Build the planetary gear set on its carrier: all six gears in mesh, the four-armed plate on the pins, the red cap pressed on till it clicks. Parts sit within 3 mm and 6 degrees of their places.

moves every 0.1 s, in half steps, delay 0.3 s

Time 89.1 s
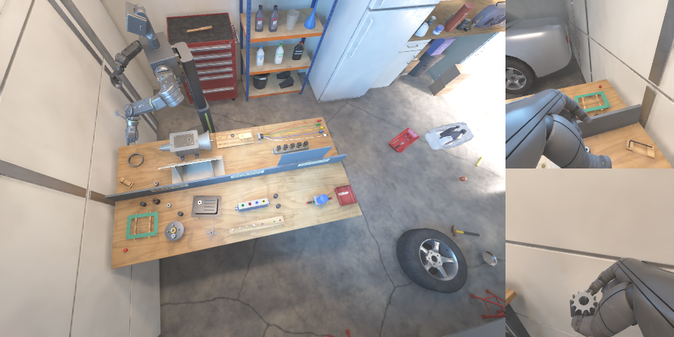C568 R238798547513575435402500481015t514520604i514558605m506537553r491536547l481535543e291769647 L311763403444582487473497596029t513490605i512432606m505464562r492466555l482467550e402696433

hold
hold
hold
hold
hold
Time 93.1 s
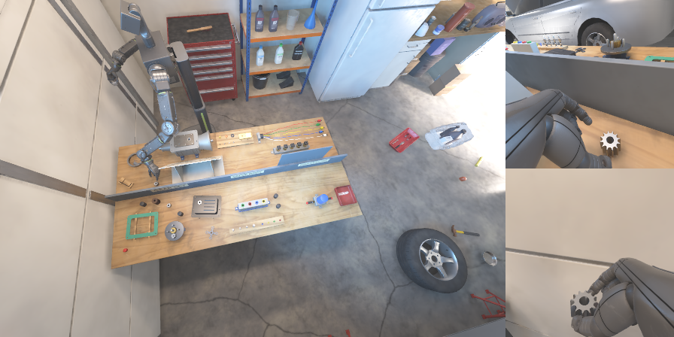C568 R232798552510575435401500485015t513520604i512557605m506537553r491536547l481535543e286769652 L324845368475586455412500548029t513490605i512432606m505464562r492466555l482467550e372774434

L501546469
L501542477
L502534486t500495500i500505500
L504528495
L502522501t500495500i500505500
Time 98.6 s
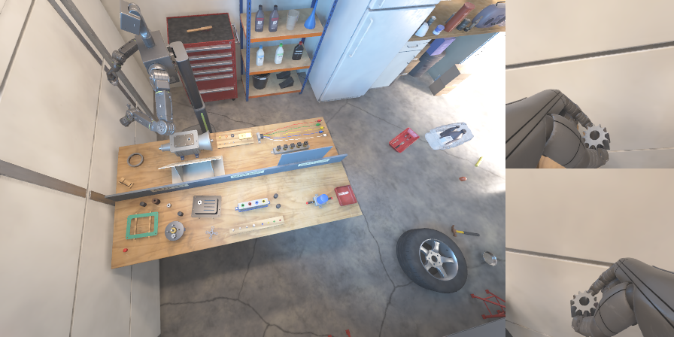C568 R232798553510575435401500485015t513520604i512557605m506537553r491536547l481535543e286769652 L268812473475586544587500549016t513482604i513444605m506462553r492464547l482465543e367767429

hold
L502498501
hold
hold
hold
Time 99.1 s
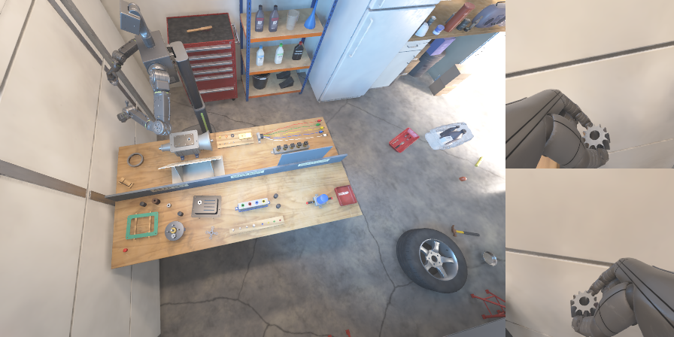C568 R232798553510575435401500485015t513520604i512557605m506537553r491536547l481535543e286769652 L264810480481586548592500538016t513482604i513444605m506462553r492464547l482465543e360769430

hold
L503500499
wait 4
B497500500
B492501499
B486503498
B479504498
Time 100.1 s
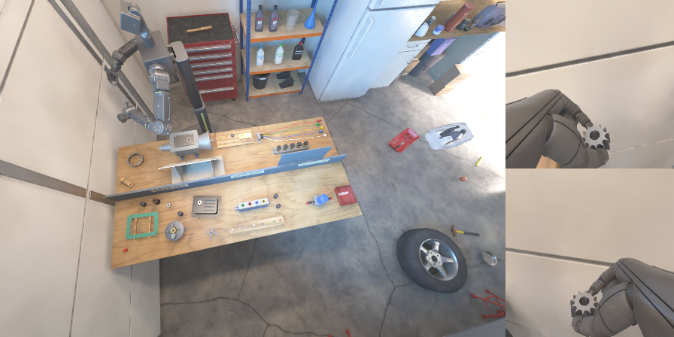C568 R232798553510575435401500485015t513520604i512557605m506537553r491536547l481535543e286769652 L264810480481586548592500538016t513482604i513444605m506462553r492464547l482465543e360769430

B473504498
L506496500 B468505497
B464506496
B459507495
B453507495
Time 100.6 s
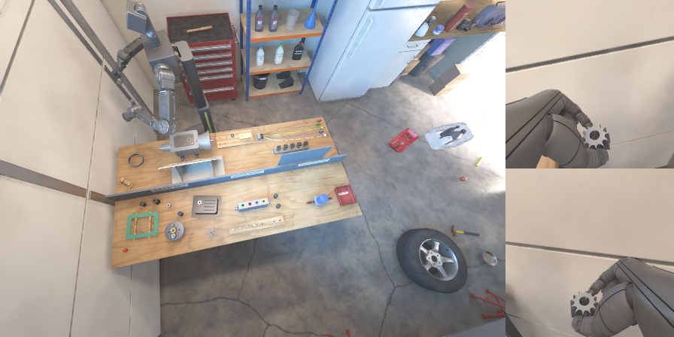C568 R242798556510575435401500485015t513520604i512558605m506537553r491536547l481535543e296769655 L274810483481586548593500538016t513482604i513444605m506462553r492464547l482465543e369769432

B449508495
B445509495
B441510494
B438510493
B435511493
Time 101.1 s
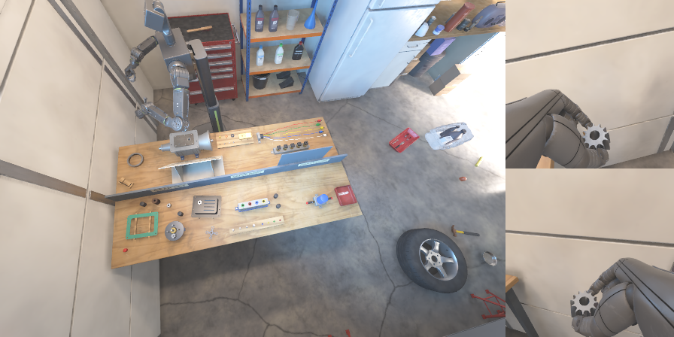C568 R266798565509575434401500487015t513520604i512557605m506537553r491536547l481535543e321769662 L297810491482586548593499536016t513482604i513444605m506462553r492464547l482465543e390769438

B433512493
B431512493
B429511493
B428512493
B428512492
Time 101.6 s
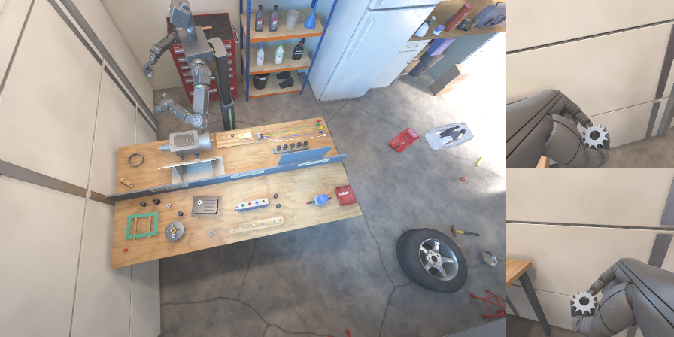C568 R302798575507575434401500490015t513520604i512557605m506537553r491536547l481535543e358769671 L330810501483586549594500533016t513482604i513444605m506462553r492464547l482465543e421769446

B428512492
B428512493
B430512493
B431511493
B433511493
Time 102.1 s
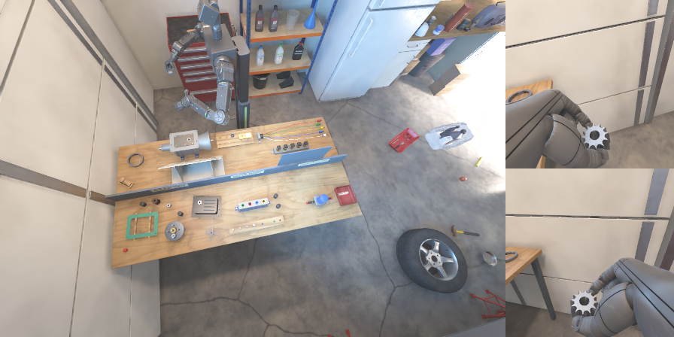C568 R341798587505575434400500493015t513520604i512557605m506537553r491536547l481535543e400769680 L368810512484586549595500531016t513482604i513444605m506462553r492464547l482465543e456769454

B435511493
Lt500485496i502513496 B438511493
B441510494
B445509494
B449508495
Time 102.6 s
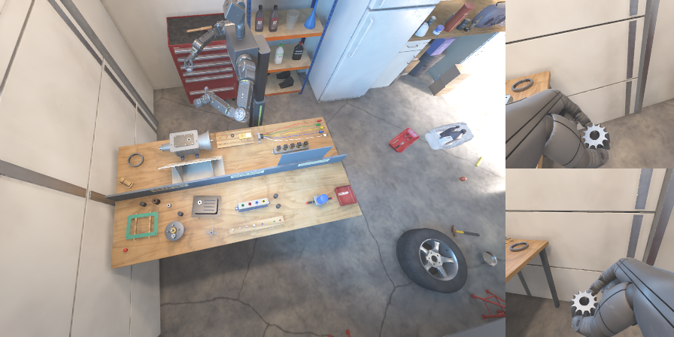C568 R379798596503575434400500495015t513520604i512557605m506537553r491536547l481535543e440769688 L403810520486586550596500528015t513482604i513444605m506462553r492464547l482465543e490769460

B454507495
B459507496
B464506496
B469505497
B474504497
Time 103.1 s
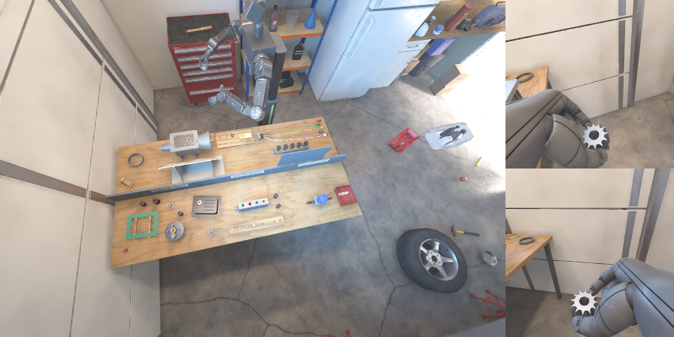C568 R408797603502575434400500497015t513520604i512557605m506537553r491536547l481535543e472769693 L431810526487586550596500526015t512481604i512444605m506462553r492464547l482465543e517769465

B479503498
B485502499
B492502499
Lt502486497 B497501499
B496500499
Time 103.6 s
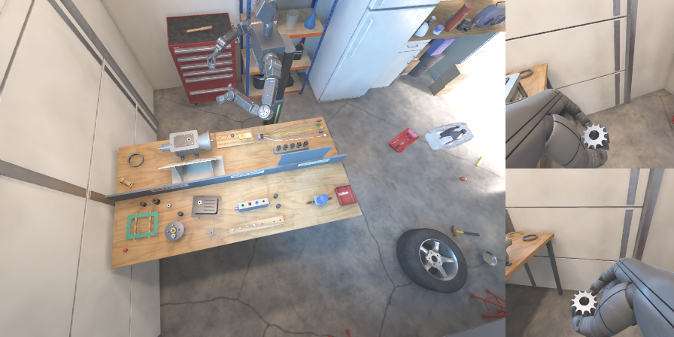C568 R423797606501575434400500498015t513520604i512557605m506537553r491536547l481535543e489769696 L445810529487586550597500525015t512481604i512444605m506462553r492464547l482465543e532769467

B491500499
B484500498
B478500498
B472500497
B466500496
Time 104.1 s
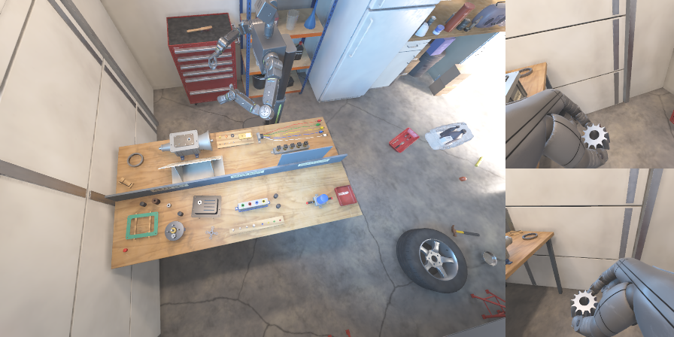C568 R425798607501575434400501499015t513520604i512558605m506537553r491536547l481535543e493769697 L447811530488586550597499525015t513481604i512444605m506462553r492464547l482465543e536769467

B461500495
B456501494
B451501493
B447500493
B443500493
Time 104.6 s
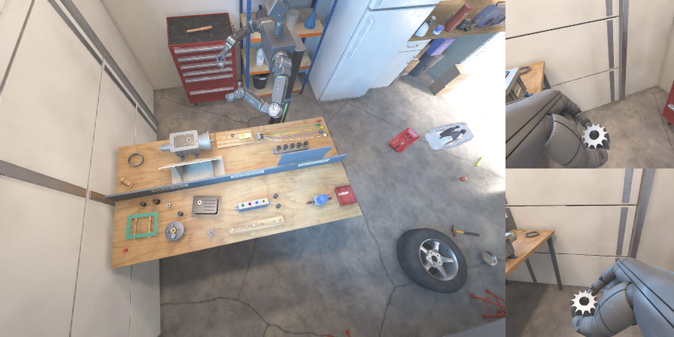C568 R444798614500575434400500500015t513520604i512558605m506537553r491536547l481535543e511769702 L464810537488586550597499523015t513481604i512444605m506462553r492464547l482465543e550769472

B439501492
B436501492
B434501492
B431501491
B429501490
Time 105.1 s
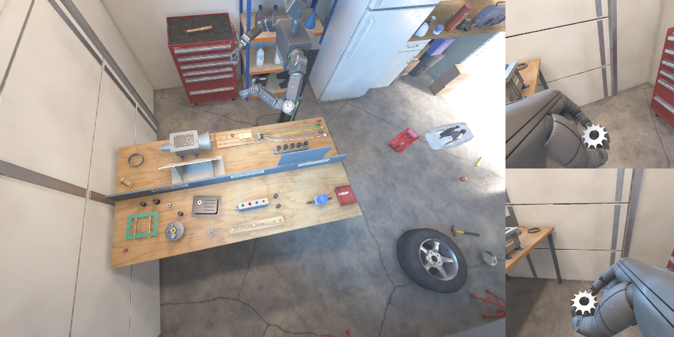C568 R474798625498575434400500503015t513520604i512558605m506537553r491536547l481535543e543769711 L493810547490586550598500521015t513481604i512444605m506462553r492464547l482465543e576769479

B428501491
B428501491
B427501490
B427501490
B428501491
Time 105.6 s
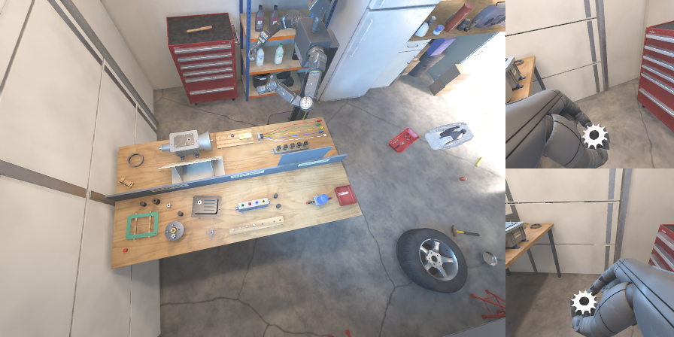C568 R513798637496575434400500506015t513520604i512558605m506537553r491536547l481535543e584769721 L529810558491586551598500517015t513481604i512444605m506462553r492464547l482465543e608769488

B430501491
B431500491
B433500492
B436501492
B440501492
